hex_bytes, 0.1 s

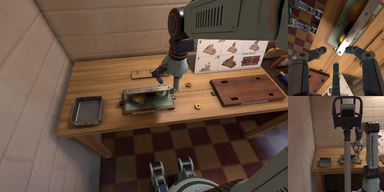R 109 425 345, 1 100 1, -11 -1 99, 57, tips 0 -37 147, 32 18 147, -32 18 147. Base. Camera 575, 0 83 56, 100 0 0

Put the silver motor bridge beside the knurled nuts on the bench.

8FD84D80E800800800989800800800800800800800800800800800800
